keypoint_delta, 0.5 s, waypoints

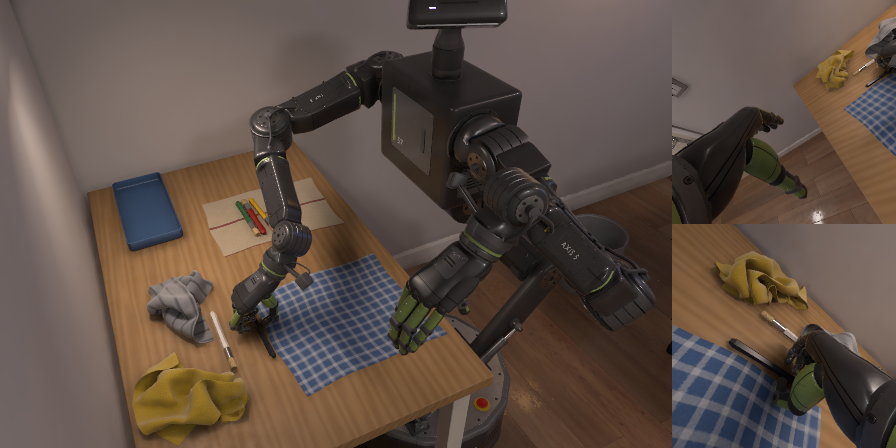R -202 890 811, -1 100 0, -89 -1 -45, 12, tips 17 28 107, 17 66 108, 6 43 75, -10 40 66, -21 39 59. L 116 607 559, 0 100 0, 91 0 42, 96, tips 15 12 123, 21 -106 124, 4 -106 125, -13 -107 122, -28 -104 102. Base. Camera 1672, -2 60 80, 100 4 0

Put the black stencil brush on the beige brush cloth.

R500503500496500497504500501t500500500i500500500m500500500r499500500l500500500 L500500500 B500500500
